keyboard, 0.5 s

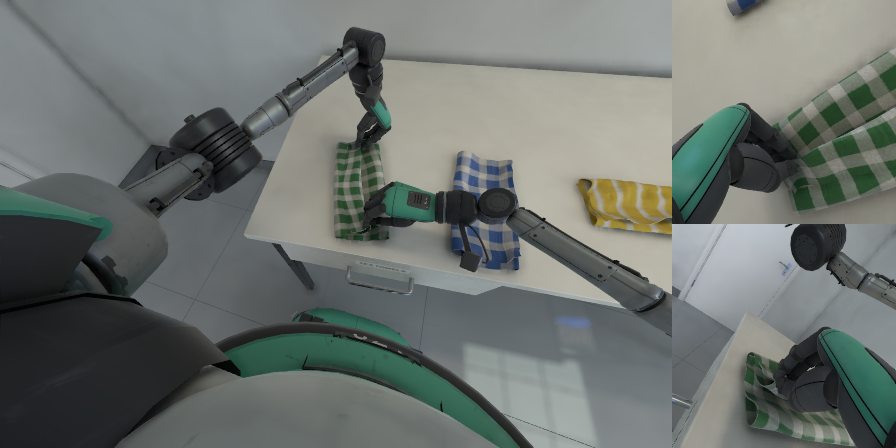R 60 439 232, -50 85 13, -82 -52 23, 0, tips 15 50 121, 21 57 125, 4 50 124, -13 50 122, -28 53 109. L 52 441 473, -44 90 -3, -90 -44 -6, 0, tips 15 -39 124, 21 -52 126, 3 -51 125, -13 -49 122, -27 -51 109. Base. Head 17 54. Camera 1257, -4 89 46, 100 4 0

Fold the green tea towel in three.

R> z17 thumb -1 -23 7 index 1 12 4 middle 0 12 2 ring 0 8 0 little 0 8 0 L> z18 thumb -2 25 7 index 1 -19 3 middle 0 -12 2 ring 0 -10 0 little 1 -9 -1
